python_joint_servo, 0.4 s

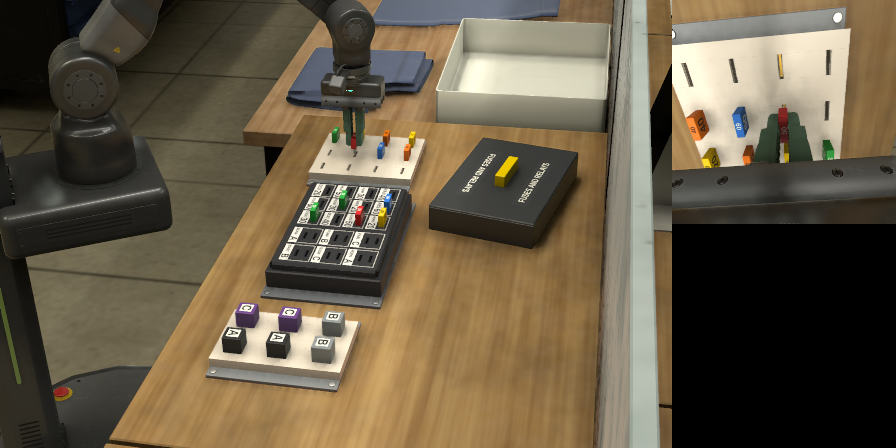R joints 4 43 92 0 45 -63, 530 -102 55, 0 0 -100, -85 52 0, 8. Torso joints 487. Base. Camera -73 -1904 963, 26 83 -50, 95 -32 -4
arm.servo_j([0.076, 0.742, 1.609, -0.004, 0.787, -1.098])
arm.gripper.move(0.008)
torso.move(0.487)
base.move(0.000, 0.000, 0.000)

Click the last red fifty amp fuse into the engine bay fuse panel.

arm.servo_j([0.204, 0.652, 1.602, -0.003, 0.886, -1.227])
arm.gripper.move(0.000)
